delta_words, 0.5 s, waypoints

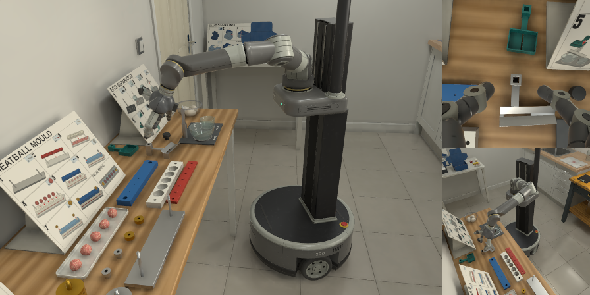R -310 575 1334, -44 89 9, 18 -1 98, 65, tips 0 -45 176, 30 125 157, 0 43 178, -30 125 157. Base. Camera 1556, -2 45 89, 100 5 0

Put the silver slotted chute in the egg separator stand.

R left 1 down 6 away 1 tipaway 0 open 1t500500500i500500500m500501500r500500500
